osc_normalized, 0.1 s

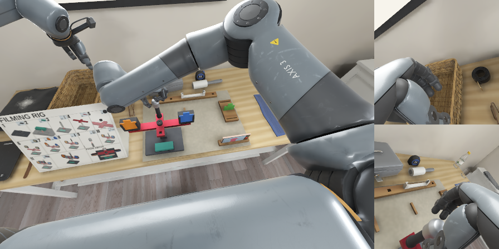R 528 54 257, 1 -5 -100, 51 -86 5, 46, tips 17 15 123, 26 78 125, 6 78 124, -13 40 67. L 689 299 358, 0 0 -100, -87 -49 0, 40, tips 17 -18 123, 26 -75 124, 6 -75 125, -13 -40 67. Base. Head -10 58. Camera 118 -12 700, 52 -9 -85, -17 -98 0

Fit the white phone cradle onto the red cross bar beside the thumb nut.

[0.001, -0.001, 0.052, 0.000, 0.000, 0.000, 0.04, 0.000, 0.000, 0.000, 0.000, 0.000, 0.000, 0.000, 0.000, 0.000, 0.000, 0.000, 0.000, 0.000, 0.000, 0.000, 0.000, 0.000, 0.000, 0.17, 0.000, 0.000, 0.000, 0.000, 0.000, 0.000, 0.000, 0.000, 0.000, 0.000, 0.000, 0.000, 0.000, 0.000, 0.000, 0.000, 0.000]
